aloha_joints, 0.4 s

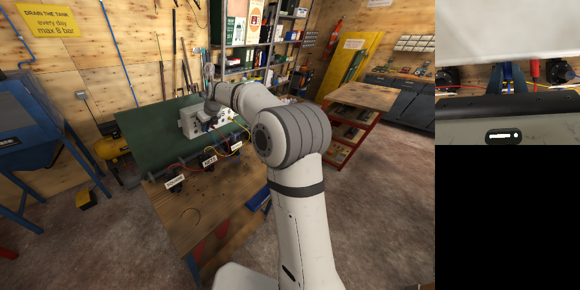R joints -36 27 74 11 56 -26, 581 425 1103, 21 35 -91, 85 -53 0, 16. Torso joints 438. Base. Head 18 38. Camera 6 177 1482, 75 24 -61, 31 -95 0
[-0.634, 0.477, 1.300, 0.183, 0.982, -0.453, 0.14, 0.438, 0.000, 0.000, 0.000, 0.311, 0.659]

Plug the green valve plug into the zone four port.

[-0.633, 0.473, 1.305, 0.184, 0.981, -0.454, 0.29, 0.438, 0.000, 0.000, 0.001, 0.310, 0.659]
